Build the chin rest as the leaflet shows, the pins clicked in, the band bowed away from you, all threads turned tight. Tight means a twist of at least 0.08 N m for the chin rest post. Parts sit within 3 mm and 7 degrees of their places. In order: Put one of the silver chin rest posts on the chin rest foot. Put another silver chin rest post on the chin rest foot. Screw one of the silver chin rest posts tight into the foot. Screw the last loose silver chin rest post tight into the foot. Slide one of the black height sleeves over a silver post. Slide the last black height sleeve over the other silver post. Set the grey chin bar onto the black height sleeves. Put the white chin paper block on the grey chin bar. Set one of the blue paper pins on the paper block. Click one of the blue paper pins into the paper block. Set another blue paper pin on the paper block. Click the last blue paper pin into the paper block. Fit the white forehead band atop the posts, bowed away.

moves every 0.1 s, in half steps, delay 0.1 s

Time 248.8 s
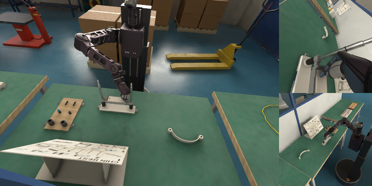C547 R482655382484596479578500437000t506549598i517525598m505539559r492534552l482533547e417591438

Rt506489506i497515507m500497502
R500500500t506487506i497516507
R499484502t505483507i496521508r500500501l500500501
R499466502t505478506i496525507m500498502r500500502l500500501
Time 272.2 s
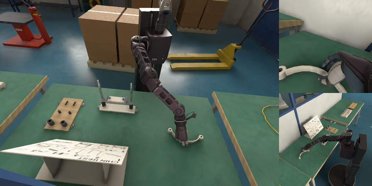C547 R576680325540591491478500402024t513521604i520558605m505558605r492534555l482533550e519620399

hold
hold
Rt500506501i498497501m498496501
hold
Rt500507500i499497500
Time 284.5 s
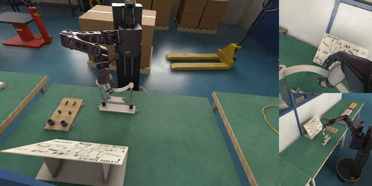C547 R468622371538592491488495401032t513517604i520562605m505562605r492534555l482533550e399587437

R503452504e504474506
R503438512499502497500t500493500
R503442526499504497500
R504456551503512495500
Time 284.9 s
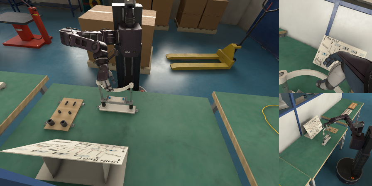C547 R469615371538592490488495401048t512509604i520570605m505570605r492534555l482533550e399583438

R507468577504518491500
R510478594503522488500
R510480598502522487500e480470537
R509482596502520487500e485454544
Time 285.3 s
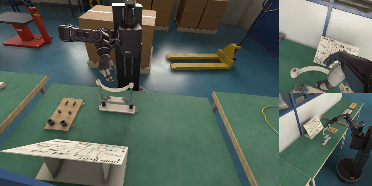C547 R470608384542590488477497403050t512508604i520570605m505571605r492534555l482533550e396581442

R508482588501518489500e490450544
R506490556501512494500e493470528
R504496524
hold
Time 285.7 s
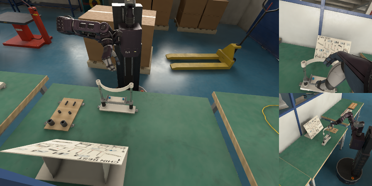C547 R471604400547587482466499406050t512508604i520570605m505571605r492534555l482533550e394572450

hold
hold
hold
hold
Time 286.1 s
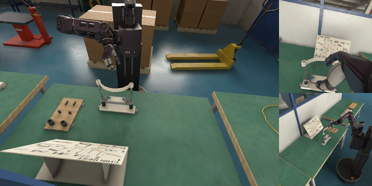C547 R471604400547587482465500406050t512508604i520570605m505571605r492534555l482533550e394572450

hold
hold
hold
hold
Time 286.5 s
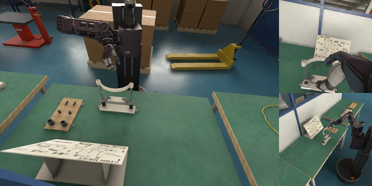C547 R471604400547587482465500406050t512508604i520570605m505571605r492534555l482533550e394572450

hold
